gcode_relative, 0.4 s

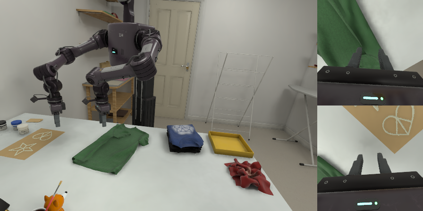R 518 -46 112, 4 2 -100, -23 -97 -2, 35. L 336 112 112, 1 0 -100, -24 -97 -1, 40. Base. Camera 797 878 548, -74 -58 -34, -64 76 7

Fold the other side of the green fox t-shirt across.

T1 G91 G1 X51.2 Y13.1 Z-0.3 A-1.5 B-0.2 C-3.4 S34.7
T2 G91 G1 X-7.0 Y-25.5 Z0.3 A-0.2 B0.1 C-2.6 S39.8
